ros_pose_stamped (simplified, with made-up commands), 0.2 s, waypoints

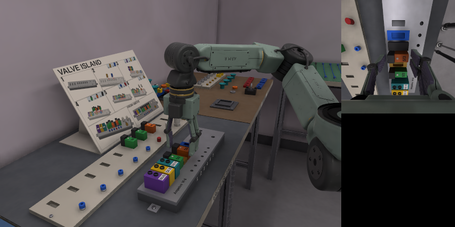R 600 -36 71, 1 0 -100, -100 0 -1, 61. Base. Camera 333 535 425, 43 -82 -38, -89 -46 -2
pose: {position: {x: 0.6003, y: -0.0361, z: 0.0710}, orientation: {x: -0.707, y: 0.707, z: -0.002, w: 0.002}}
gripper: {position: 0.0613}
base: {forward: 0.0000, left: 0.0000, turn_left: 0.000}

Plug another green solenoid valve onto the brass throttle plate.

pose: {position: {x: 0.6003, y: -0.0361, z: 0.0720}, orientation: {x: -0.707, y: 0.707, z: -0.001, w: 0.001}}
gripper: {position: 0.0664}
